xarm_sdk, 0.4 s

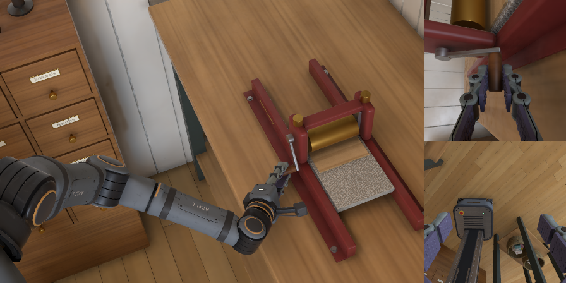R 641 -216 1141, 0 0 -100, 0 -100 0, 106. L 326 692 952, -3 96 -29, 27 -27 -92, 17. Camera 665 -116 2197, -34 52 -78, 90 42 -11
right.set_servo_cartesian([641.3, -215.9, 1140.5, 179.9, 0.1, 0.0])
right.set_gripper_position(849)
left.set_servo_cartesian([325.9, 691.7, 952.2, -107.5, -14.4, 6.5])
left.set_gripper_position(138)

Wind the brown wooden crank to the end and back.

right.set_servo_cartesian([641.7, -214.5, 1140.8, 179.9, 0.1, 0.0])
right.set_gripper_position(850)
left.set_servo_cartesian([266.5, 752.0, 959.1, -106.6, -13.3, 6.9])
left.set_gripper_position(0)
